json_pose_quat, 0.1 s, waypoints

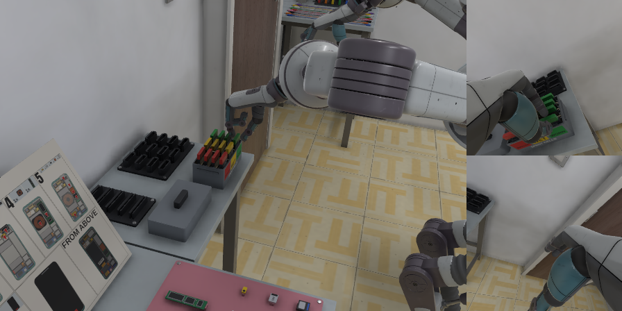R 601 -5 240, 0 0 -100, 100 0 0, 119, tips 21 -14 152, 30 130 154, 6 130 155. L 680 348 101, 16 5 -99, -90 -40 -17, 4, tips 21 -40 153, 24 -74 155, 9 -54 79. Base. Camera 84 1313 738, 45 -72 -53, -83 -55 4
{"right": {"position": [0.601, -0.005, 0.240], "rotation": [0.001, -0.707, -0.707, 0.000], "gripper": 0.119, "thumb": [0.021, -0.014, 0.152], "index": [0.030, 0.130, 0.154], "middle": [0.006, 0.130, 0.155]}, "left": {"position": [0.680, 0.348, 0.101], "rotation": [0.067, -0.835, 0.543, -0.052], "gripper": 0.004, "thumb": [0.021, -0.040, 0.153], "index": [0.024, -0.074, 0.155], "middle": [0.009, -0.054, 0.079]}, "base": [0.000, 0.000, 0.000]}

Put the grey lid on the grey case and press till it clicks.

{"left": {"position": [0.681, 0.350, 0.117], "gripper": 0.006, "thumb": [0.022, -0.040, 0.153], "index": [0.024, -0.075, 0.155], "middle": [0.009, -0.054, 0.089]}, "base": [0.001, 0.001, 0.000]}
